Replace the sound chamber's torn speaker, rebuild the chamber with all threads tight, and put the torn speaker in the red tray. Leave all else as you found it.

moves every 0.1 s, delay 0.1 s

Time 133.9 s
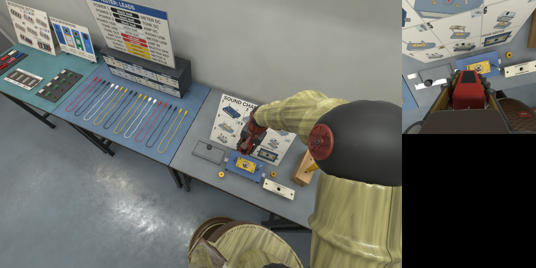C562 R556702338500600499582499442041e552551273

hold
hold
hold
hold
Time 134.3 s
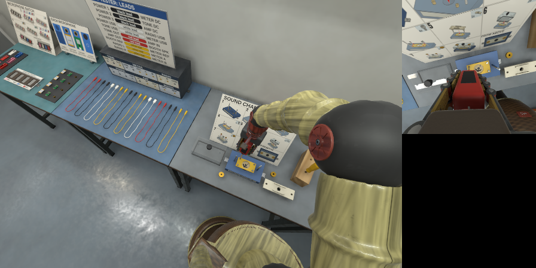C562 R556702338500600500582500442041e552551272

hold
R500503496
R500498496
R500496496
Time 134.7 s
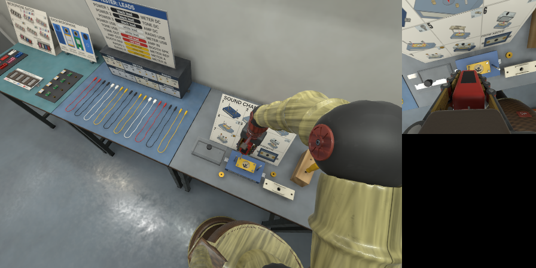C562 R556702337500600500582500442041e552550272

R500494496
R500492496
R499491496
R499492496
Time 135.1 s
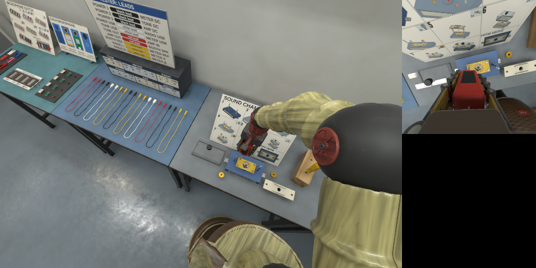C562 R556700335500600500582500442041e552549269

R498493494
R494495486
R491497480
R493500482
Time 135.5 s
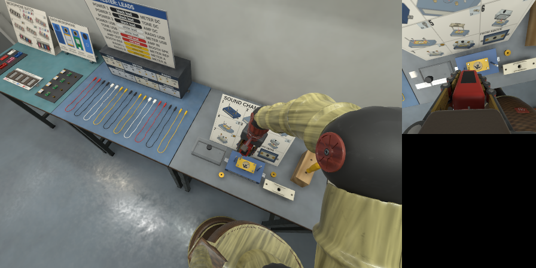C562 R555698333500600500582500442041e551547266

R496501488
R498500494
hold
R500498499
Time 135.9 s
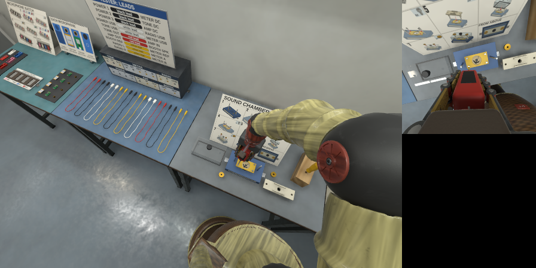C562 R552699328500600500582500442041e550546264

hold
hold
hold
R500497498
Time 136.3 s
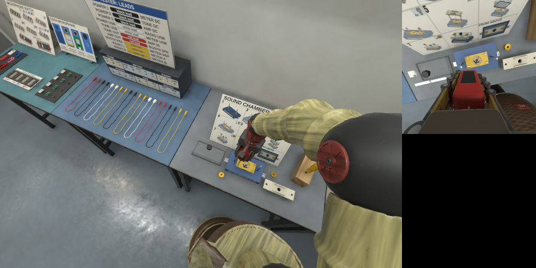C562 R552700328500600500582500442041e550546264

R500497498
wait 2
R501501498
R501504498
R500504499
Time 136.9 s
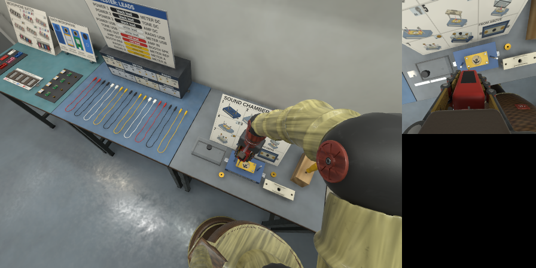C562 R552700328500600500582500442041e550547264

R500503499
R500503497
R500504497
R500505496
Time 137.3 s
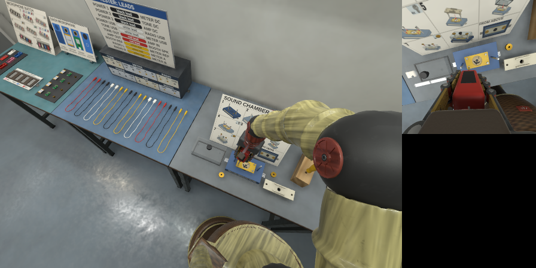C562 R552702328500600500582500442041e550548266

R500507496
hold
R500508496
hold
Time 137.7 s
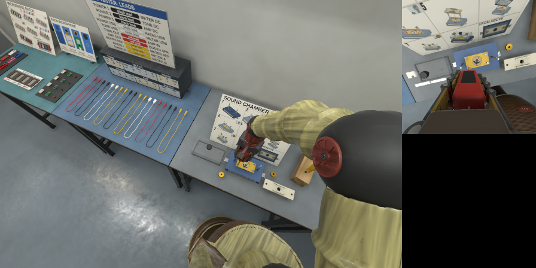C562 R552702329500600500582500442041e550548267

hold
hold
hold
hold
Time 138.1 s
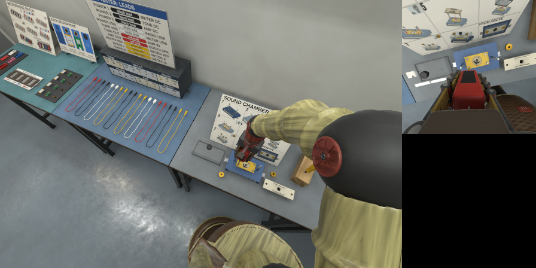C562 R552702329500600500582500442041e550548267

hold
hold
R500509496
hold
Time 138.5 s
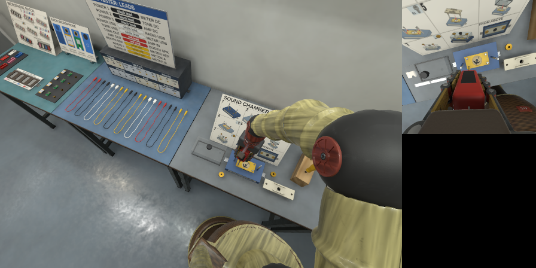C562 R552702329500600500582500442041e550548267

R500509496
hold
R500508496
hold
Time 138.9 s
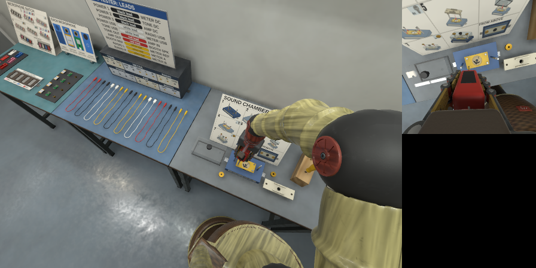C562 R552702329500600500582500442041e550548267

hold
hold
hold
hold
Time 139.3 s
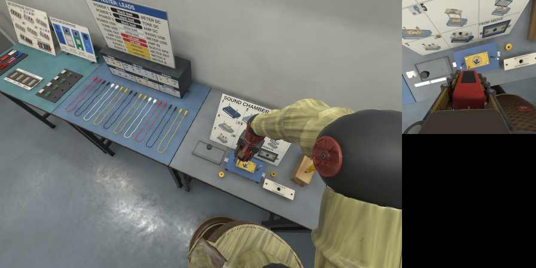C562 R552702329500600500582500442041e550548267

hold
hold
hold
hold
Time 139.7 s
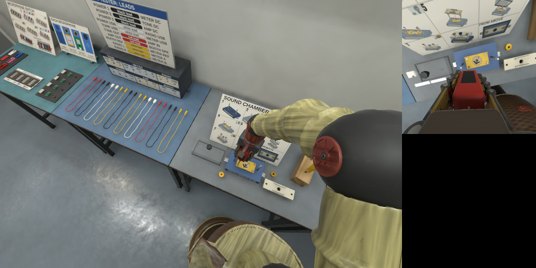C562 R552702329500600500582500442041e550548267

hold
hold
R500503496
R500498495
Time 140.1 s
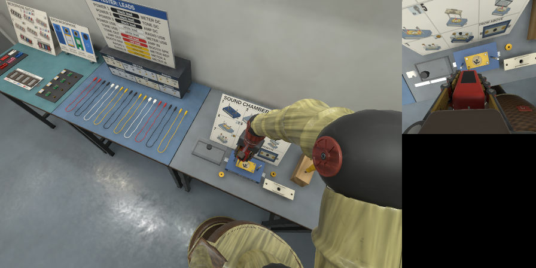C562 R552702329500600500582500442041e550548267

R500496496
R501494496
R501492497
R502492498
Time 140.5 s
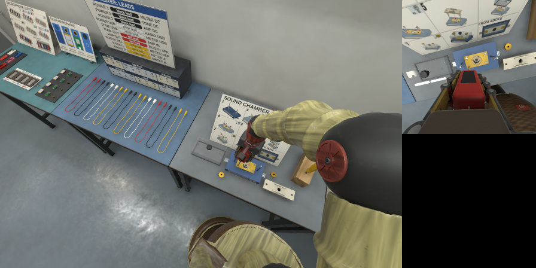C562 R553701327500600500582500442041e550547264

R504492499
R506492500
R507486500
R508480499
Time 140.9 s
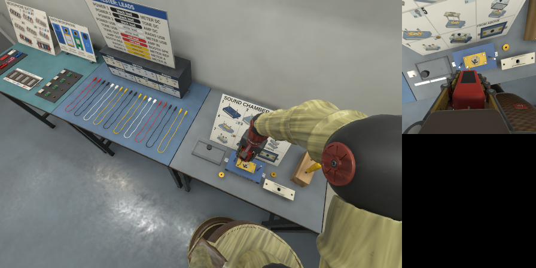C562 R554698327500600500582500442041e551546263

R515479499
R523483500
R533489501
R541493502
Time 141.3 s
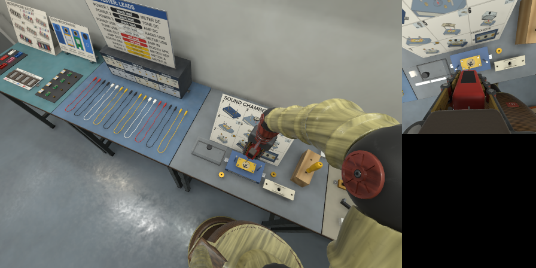C562 R562691328499600500582500442041e554543259

R547496502
R550497502
R551498501
R551499501
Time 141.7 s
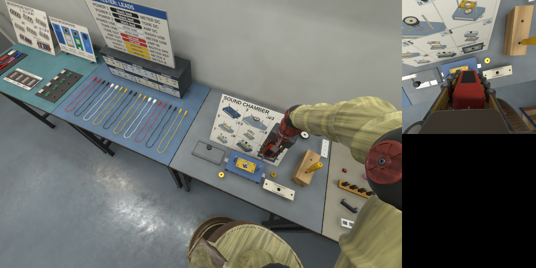C562 R582690329499600500582501442041e561544260

R551499502
R551499502
R552498501
R552498501
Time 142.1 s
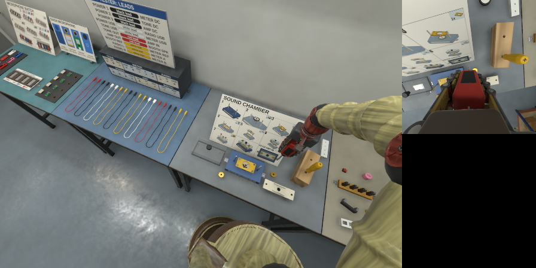C562 R604691330499600500582501442041e571547263

R551499502
R551499502
R551499502
R550499502
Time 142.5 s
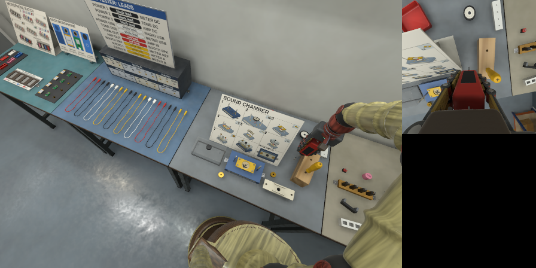C562 R626691332499600500582501442041e581551266

R547499501
R542498501
R532498501
R521498500
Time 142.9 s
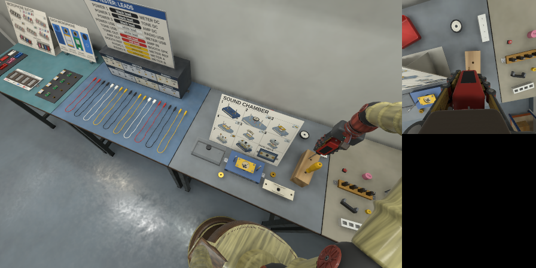C562 R645692333499600500582501442041e591557268

R510497500
hold
hold
hold
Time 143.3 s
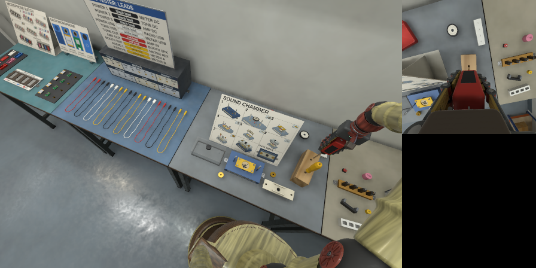C562 R649692333500600500582500442041e594558269

hold
hold
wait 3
R500506499
R500514499
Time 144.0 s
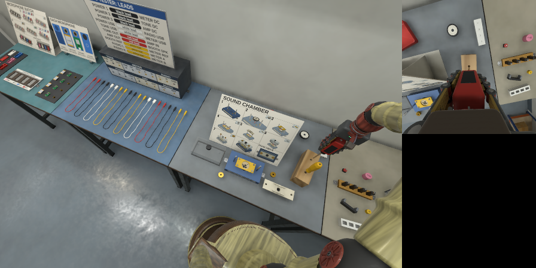C562 R649692333500600500582500442041e594558269

R500519498
R500519499
R499520498
R499519498
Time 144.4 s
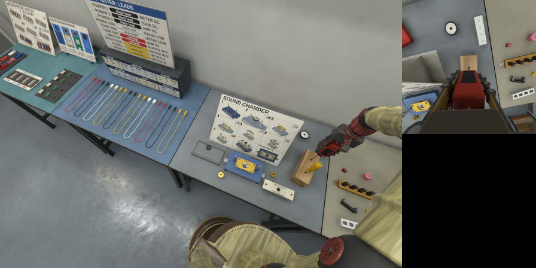C562 R650700333500600500582500442041e597563272

R500518498
R500517499
R500512499
R500507499
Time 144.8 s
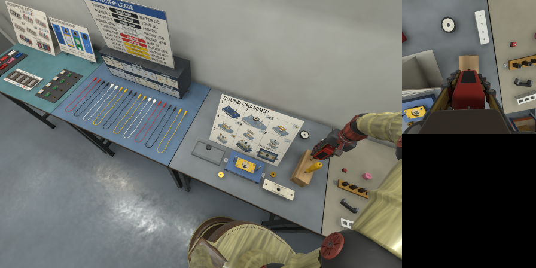C562 R649709333500600500582500442041e599568274

R500502499
hold
hold
hold
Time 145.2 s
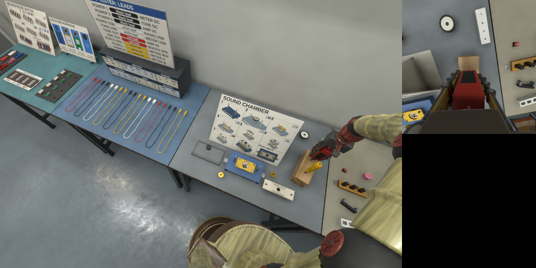C562 R649712333500600500582500442041e600569275

hold
R500499499500500500529
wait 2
R500498498
hold
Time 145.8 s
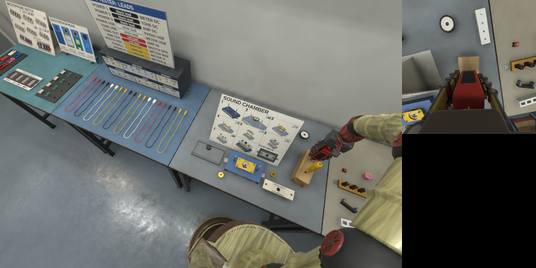C562 R650712333500600500582500442051e600569275

hold
hold
hold
R499495499
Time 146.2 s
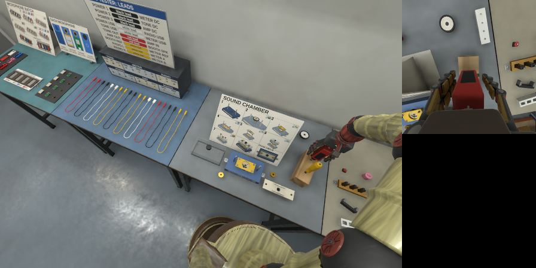C562 R650712333500600500582500442070e600569275

R499489499
R500479499
R500468498
R500458498
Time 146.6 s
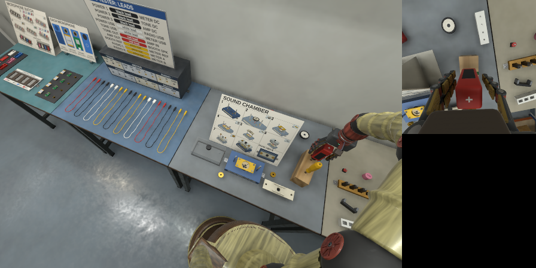C562 R649706333500600500582500442070e599567274

R500450499
R499452499500501500500
R497460499500503500500
R490473498500505501500
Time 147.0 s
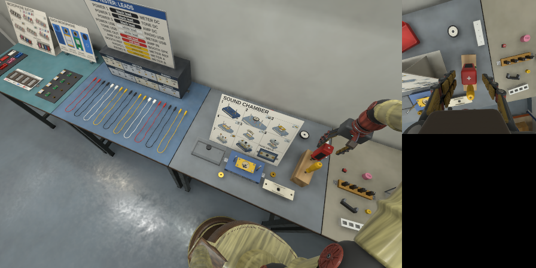C562 R649687333501600501581500441070e594557268

R481485498500506501500
R470497497500509500500
R460508496500514500500
R454516496500518501500
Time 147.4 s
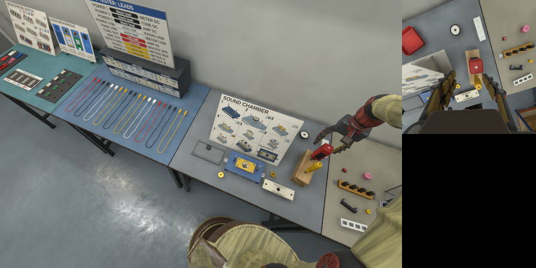C562 R639682333500600501573500432070e587552264

R452519496500520501500
R452521496500521501500
R452521496500522500500
R452522495500523501500
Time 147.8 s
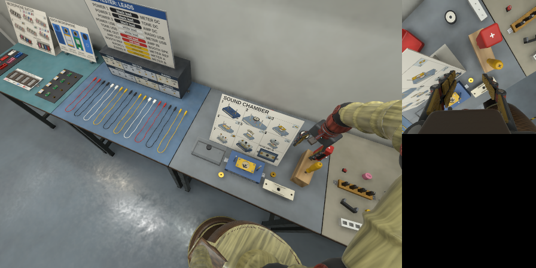C562 R619692332500600500549500413070e580550265

R452521495501524501500
R451521495501524501500
R451520495500524501500
R452521496500523501500
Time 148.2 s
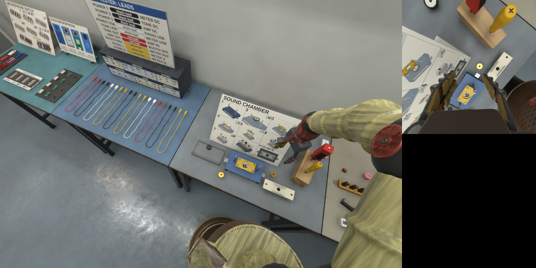C562 R598702330501600500515500401070e572551267

R452522496501522501500
R453522495501522501500
R453523495501521501500
R458525496501518501500
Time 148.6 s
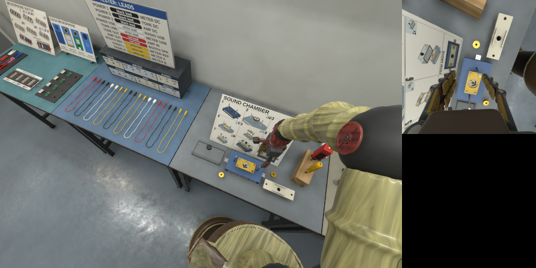C562 R577712329501600500481500402070e564554272

R466527496500514501500
R477526497500511501500
R488522498501508501500
R496514499501504501500
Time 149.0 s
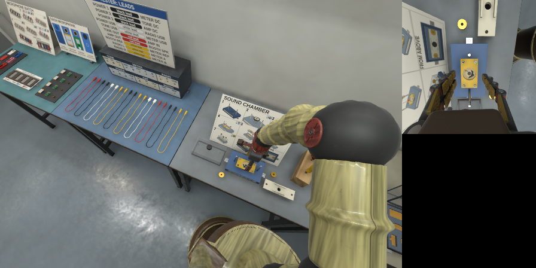C562 R564724327501600499461500408070e558560279

hold
hold
hold
R500499499
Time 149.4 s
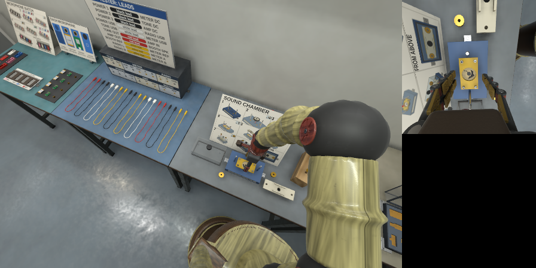C562 R563726327500600500459500409070e557563281

R500503499
R500511499
R499514498
R499512498
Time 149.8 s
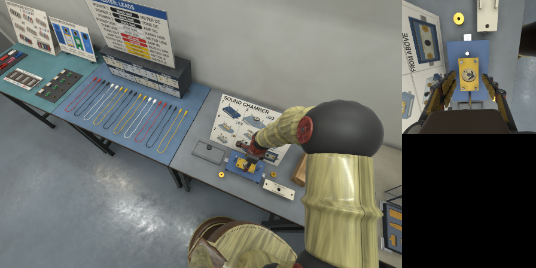C562 R563730328500600500459500409070e557564283

R500506499
hold
hold
hold
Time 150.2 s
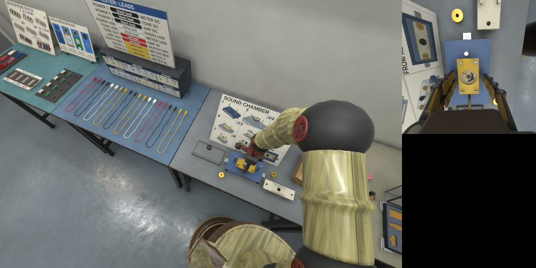C562 R563733327500600500459500409070e558567285

hold
R500499499500501500476
hold
R500498499
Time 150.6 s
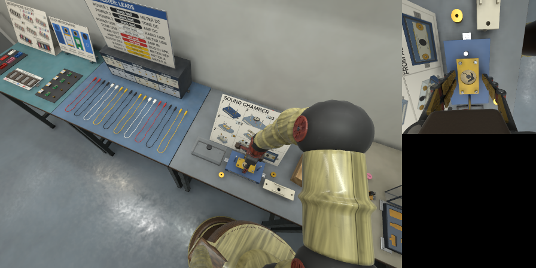C562 R563733327500600500459500409070e558567285

hold
hold
hold
hold
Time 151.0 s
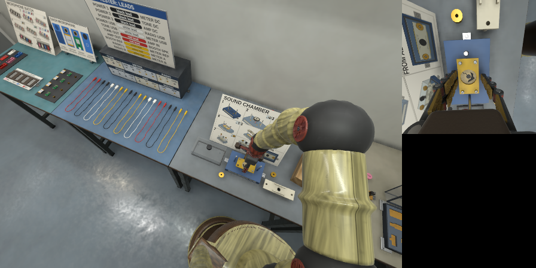C562 R563733327500600500459500409059e558567285

hold
hold
hold
R500498499
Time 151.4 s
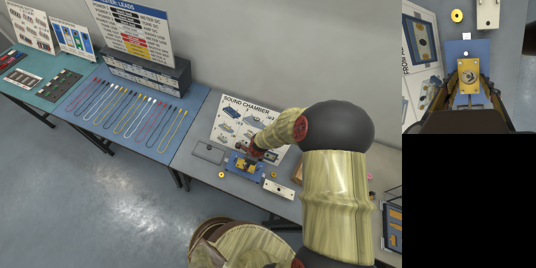C562 R563733327500600500459500409055e558567285

R500496499
R500494499
R501493499
R501494499
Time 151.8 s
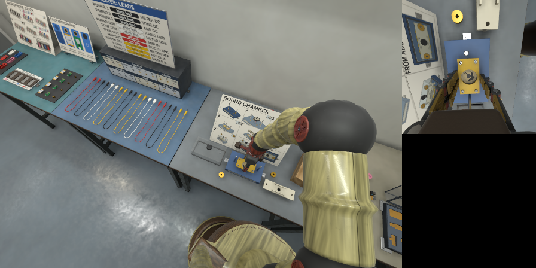C562 R563731327500600500459500409055e557566284

R500494499
R500495499
R500496499
hold
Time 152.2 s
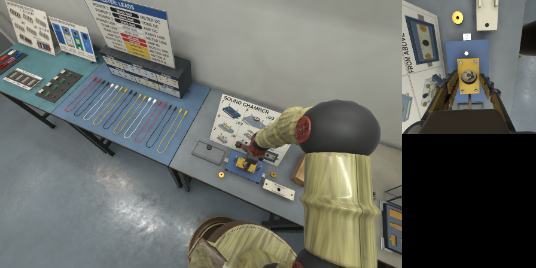C562 R563730327500600500459500409055e557565284

hold
hold
R496499490
R492499481
R489498472
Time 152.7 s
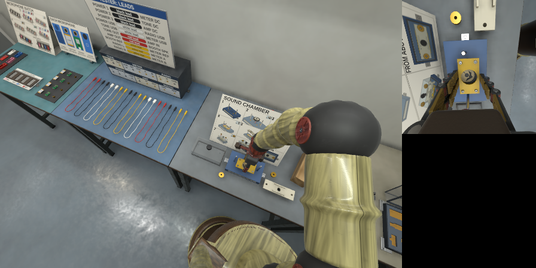C562 R562730325500600500459500409055e557565283

R487498468
R486499466
R486499467
R487499469
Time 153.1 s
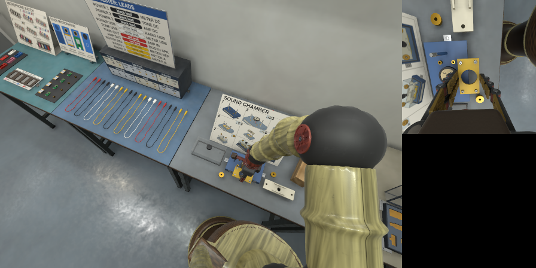C562 R556730312501600500459501409055e554562278

R489499472
R491501478
R494505483
R497509490
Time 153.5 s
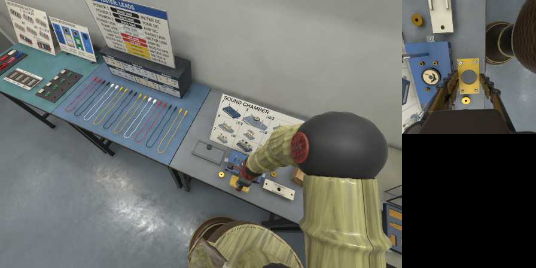C562 R552731302501600500459500409055e551560275

R498515493500499501500
R499518496
R500518498
R500514500
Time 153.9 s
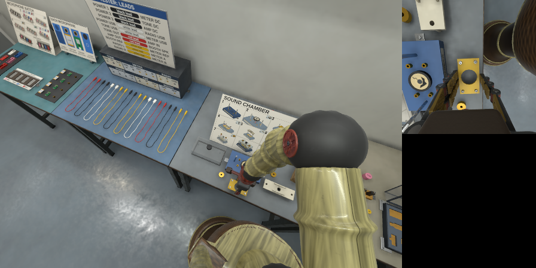C562 R551738300500600500459500409055e551565279

R500510498
hold
hold
hold
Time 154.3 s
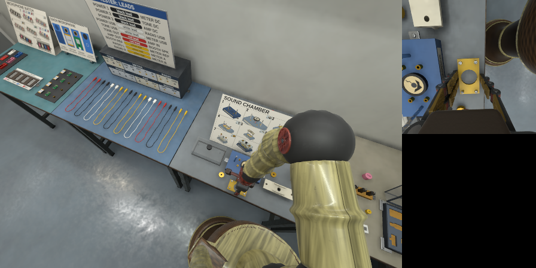C562 R551742299500600500459500409055e551569282

R500500499500500500515
hold
hold
hold
hold
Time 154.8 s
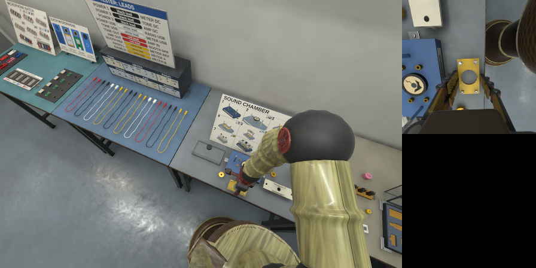C562 R551742300500600500459500409057e551570282

hold
R500497498
R500492498
R500487499
